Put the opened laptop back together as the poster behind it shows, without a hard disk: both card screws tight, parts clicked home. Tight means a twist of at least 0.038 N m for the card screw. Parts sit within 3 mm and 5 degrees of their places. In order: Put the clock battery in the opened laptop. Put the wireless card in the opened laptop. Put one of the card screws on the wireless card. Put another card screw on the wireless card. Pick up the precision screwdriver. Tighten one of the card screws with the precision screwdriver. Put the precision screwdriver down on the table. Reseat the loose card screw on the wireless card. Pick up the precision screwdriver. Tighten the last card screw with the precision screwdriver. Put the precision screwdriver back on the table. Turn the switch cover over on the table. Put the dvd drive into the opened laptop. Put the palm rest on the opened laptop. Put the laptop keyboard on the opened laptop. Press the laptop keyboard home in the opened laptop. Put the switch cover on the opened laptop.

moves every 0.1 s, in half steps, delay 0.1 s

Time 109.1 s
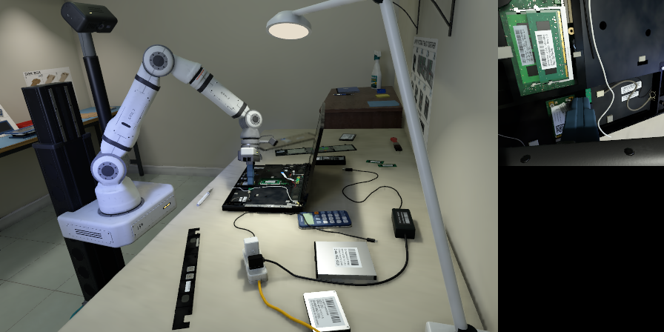C520 R492620524491593463478462410000e427505531

R501500503
R501498503
R501498503
hold
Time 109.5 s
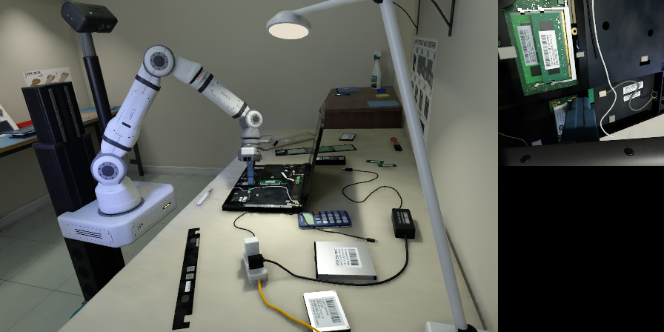C520 R492620524491593463478462410000e427505531

hold
R500498500
R501494498502500501500
R501488496507500498500
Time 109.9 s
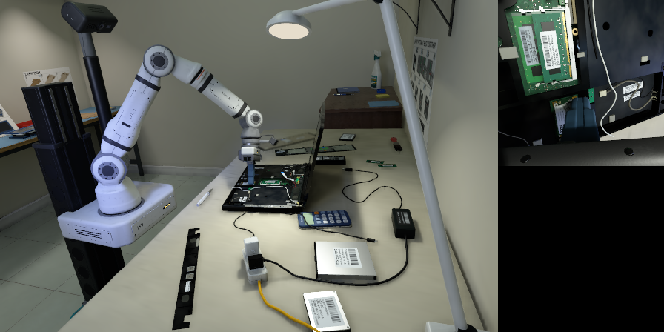C520 R492619525491593464478463410000e427505531

R504484495514500497514
R507484498522500500509
R512488502528502506500
R514494508531502509500
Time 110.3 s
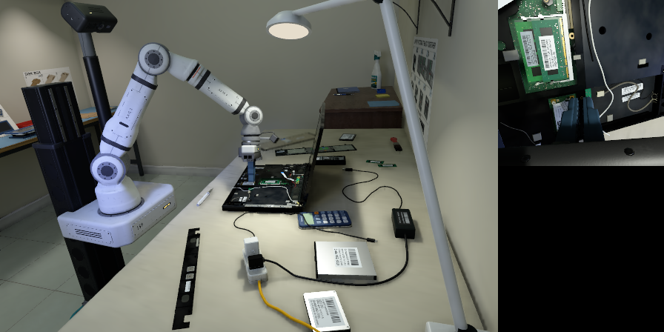C520 R493616524492596475478474406008e425504528

R513498511534502513500
R512498513531502514500
R513498511527502512500
R508498507519502507500
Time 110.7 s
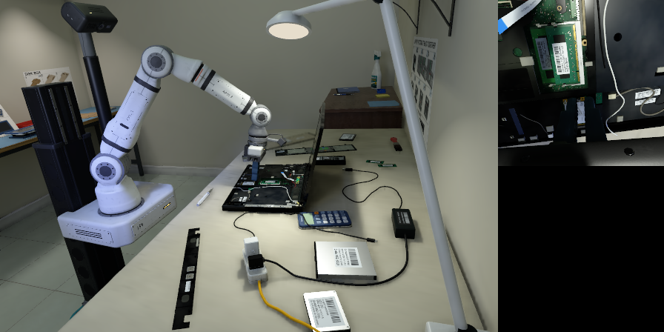C520 R496616526482598498478494403008e429506523

R503500503509502504500
hold
R500500500502500501500
hold
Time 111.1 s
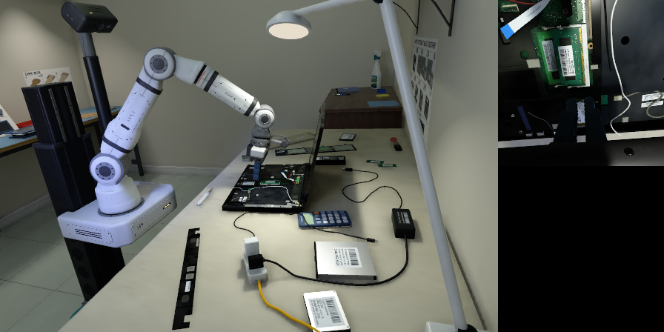C520 R497616527480598505477500403008e431507522

hold
R500500500500500500504
hold
hold
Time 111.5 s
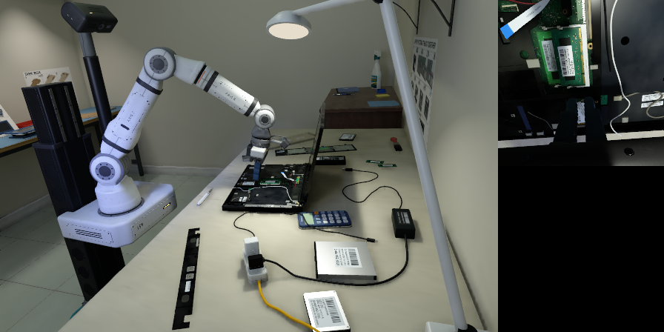C520 R497616527480598505477500403011e431507521

R497500501498500499500
R494502500496500500500
R487504500490500498500
R484506498484500496497
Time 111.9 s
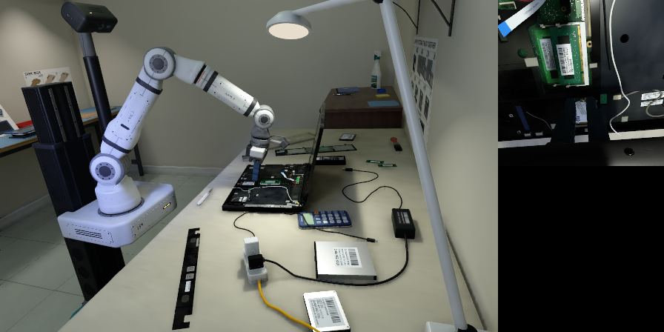C520 R496616527480598503477498403012e431507522

R483508500482500496505
R487510501484500496500
R491508501490498498500
R496504500494498498500
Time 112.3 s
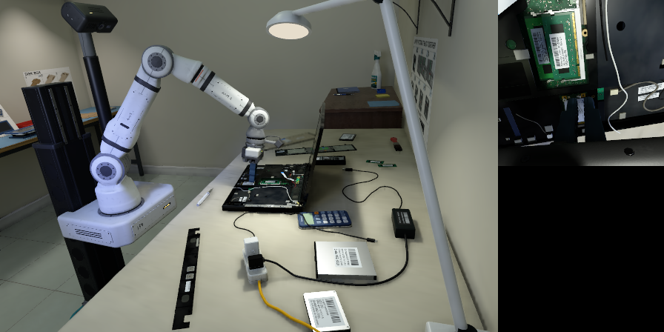C520 R493618527483598491477488404007e429506525

hold
hold
R500502500
R500506500
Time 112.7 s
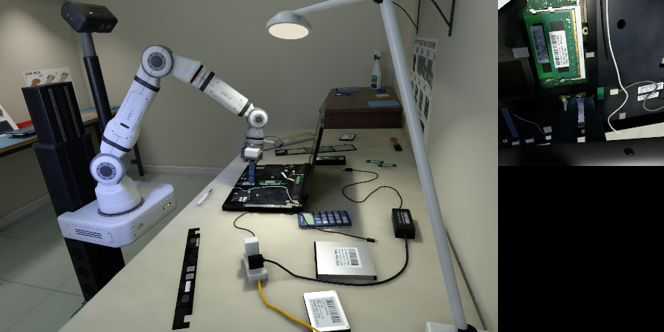C520 R493618527483598490478486404007e428505525

R500508500
R500508500
hold
hold
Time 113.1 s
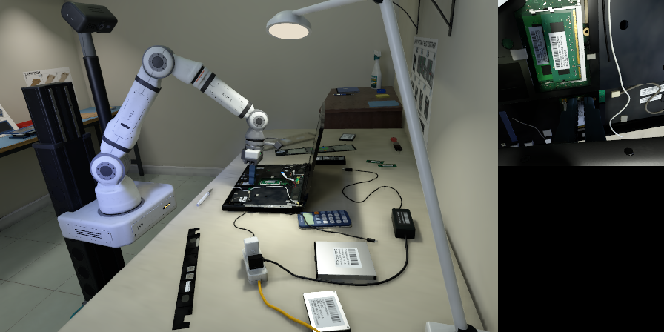C520 R493620527483598490478486404007e429506525

hold
R497500501
hold
R499502502
hold
R501502503
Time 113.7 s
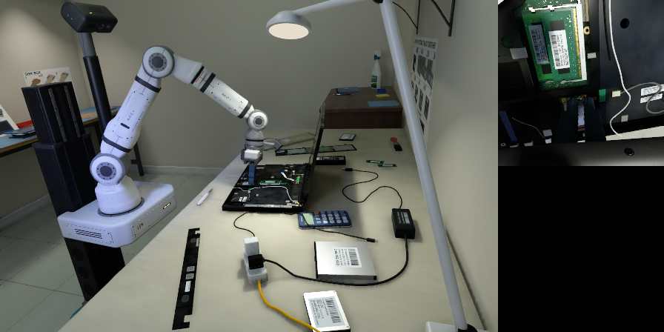C520 R492620527483598490478486404007e429506526

R500502504499502502500
R500502504501502503500
R501502503503500503500
R501502503507500505500
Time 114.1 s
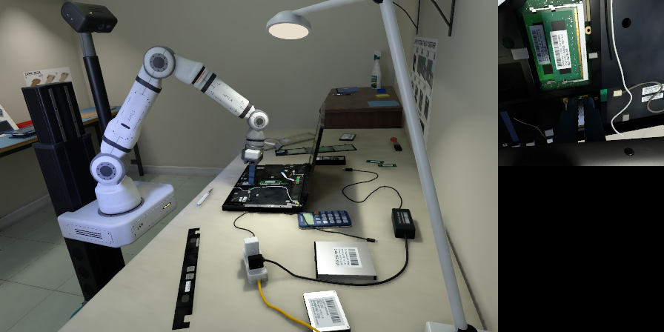C520 R493620528482598490477486404007e430507526

R501502503511500504500
R501502503511500504500
R501502503509500504500
hold
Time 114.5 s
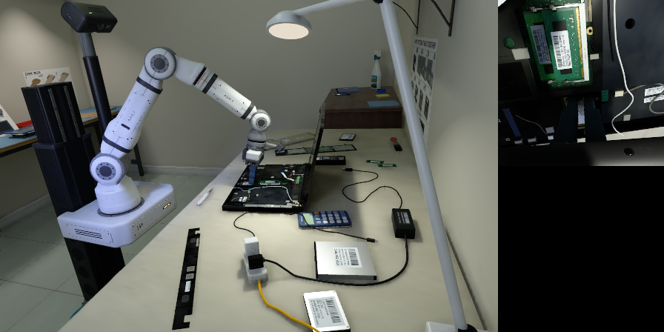C520 R493620528479598496477491403008e431507524

hold
R502500501
R500496500500500500493
R499492497496500499500
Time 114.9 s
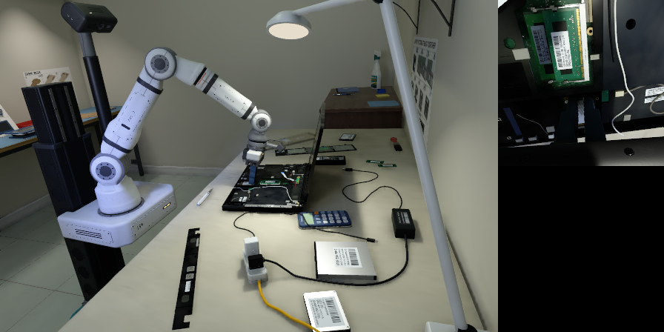C520 R493620528478598498477493403007e431507524

R498490493491500495500
R496492488480498490500
R496496483471496487500
R495498485466496487500
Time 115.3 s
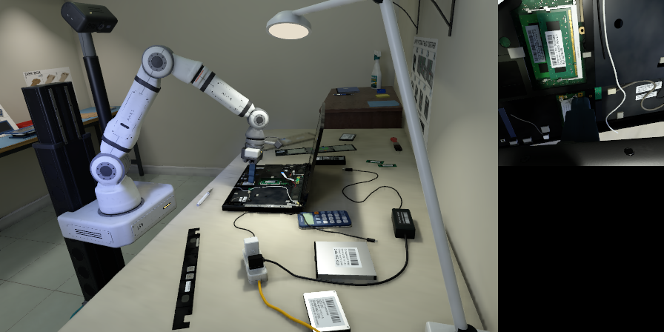C520 R492618526483598487478484404000e429506525

R498500489468496488500
R498500493473496492500
R499502497481498495500
R498506499490498498500
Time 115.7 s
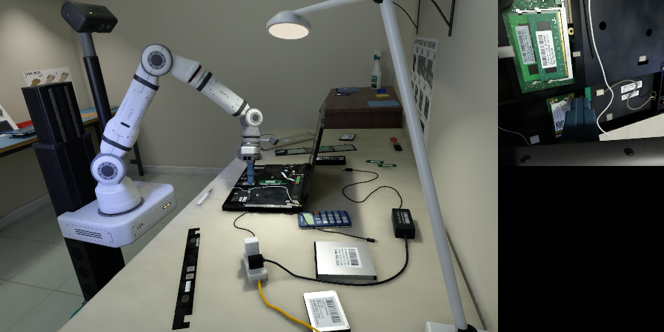C520 R492618524491594466479465409000e426505530

R500508500
R502506501
R501504503
hold
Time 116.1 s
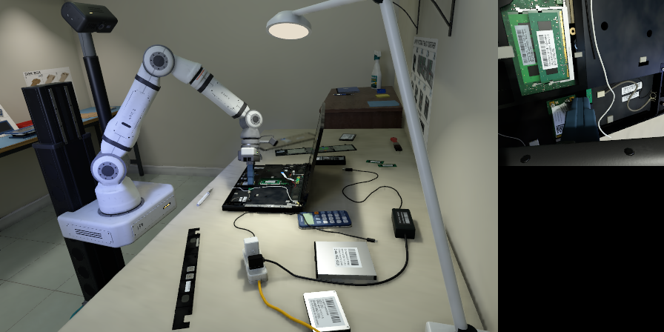C520 R492620524491593464479463410000e427505531

R500500504
hold
R501500503
R501500503
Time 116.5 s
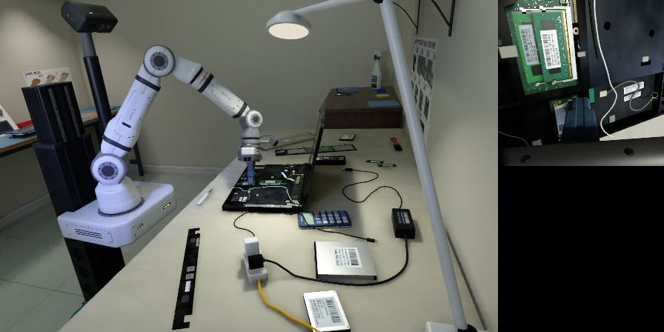C520 R492620525491593464479463410000e427506531

hold
hold
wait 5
R500496500
R499492497501500498514
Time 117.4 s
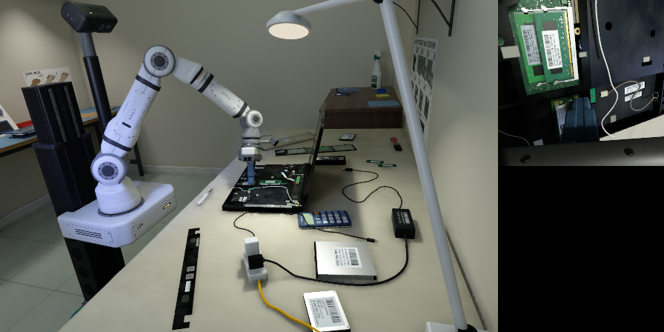C520 R492620525491593464479463410000e428506531

R504486495510500497511
R508480497520502499500
R510484502528502504500
R509492505532502512500
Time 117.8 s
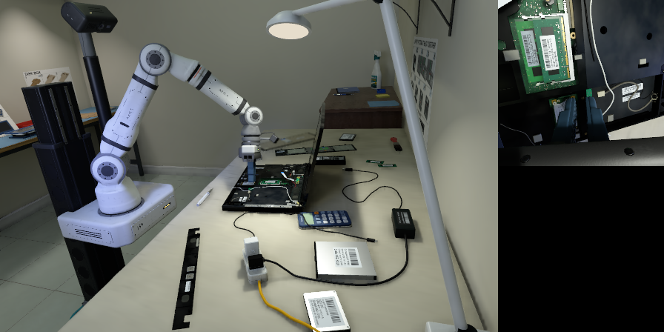C520 R493616524492596473478472407011e425504529

R512498509534504517500
R511500511533504519500
R508500512530504518500
R507500509525502514503
